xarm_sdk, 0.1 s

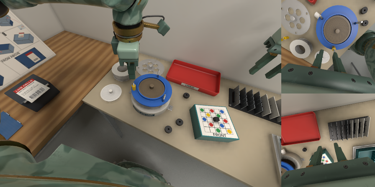R 560 -284 167, 0 1 -100, -9 -100 -1, 37. L 447 125 156, 2 0 -100, -96 -27 -2, 30. Base. Head 17 56. Camera 205 21 407, 54 17 -83, 30 -95 0
right.set_servo_cartesian([560.4, -283.9, 166.7, -179.1, -0.1, -5.0])
right.set_gripper_position(287)
left.set_servo_cartesian([446.7, 125.4, 156.3, -178.9, 0.0, -74.5])
left.set_gripper_position(230)
base.move(0.0, 0.0, 0.0)
head.move(17.3, 55.7)

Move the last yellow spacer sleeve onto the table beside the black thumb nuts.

right.set_servo_cartesian([560.7, -283.9, 166.5, -179.2, -0.1, -5.0])
left.set_servo_cartesian([427.9, 117.1, 148.8, -179.4, 0.0, -69.5])
base.move(0.0, 0.1, 0.0)
